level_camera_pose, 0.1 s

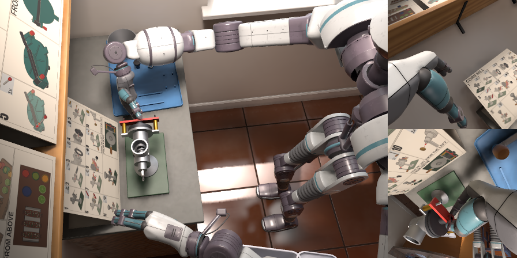R -200 1193 639, 50 6 -86, -6 100 3, 5, tips 22 41 153, 24 77 154, 9 56 78. L -142 1009 203, -62 77 17, 74 64 -20, 119, tips 21 14 152, 30 -130 154, 6 -130 154. Base. Camera 2225, 0 90 44, 100 0 0
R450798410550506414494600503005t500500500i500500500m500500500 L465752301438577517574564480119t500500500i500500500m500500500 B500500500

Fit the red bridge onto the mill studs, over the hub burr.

R450798410550506414494600503000t500505498i501494499
